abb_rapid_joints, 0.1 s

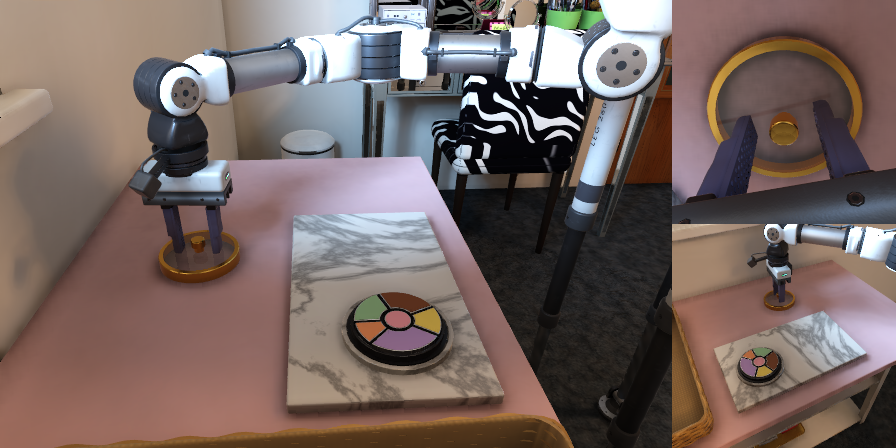R joints 24 88 -87 69 88 -92 -40, 861 114 29, -1 1 -100, 100 -9 -1, 44. Torso joints 538. Base. Camera 698 718 413, -5 -86 -51, -100 6 0
MoveAbsJ [24.2,87.6,-87.4,68.7,87.9,-91.6,-40.1], vmax, fine, tool0;
g_MoveTo 44.1;
Set_torso [537.5];
Set_base [0.0,0.0,0.0];

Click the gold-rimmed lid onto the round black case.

g_MoveTo 15.5;
Set_base [0.1,0.0,0.0];
